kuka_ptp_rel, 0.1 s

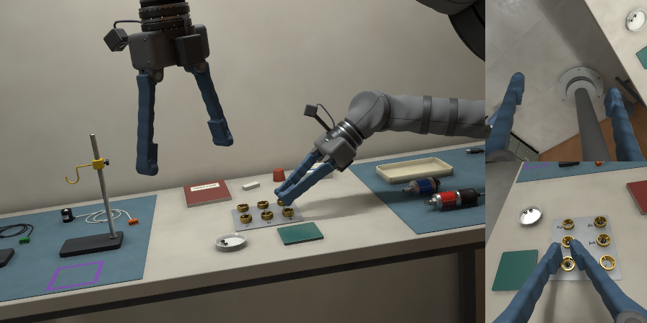R joints 41 19 -46 80 -126 59 -53, 646 39 848, 33 75 -57, 91 -41 0, 13. L joints -27 130 22 115 -84 79 -154, 444 354 1052, 0 0 -100, 21 -98 0, 124. Camera -190 692 1228, 80 -54 -27, -58 -80 -13

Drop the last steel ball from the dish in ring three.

R: PTP_REL {A1 1.43, A2 0.06, A3 0.02, A4 0.18, A5 -0.15, A6 1.10, A7 0.67}
R: GRIP(52.9)
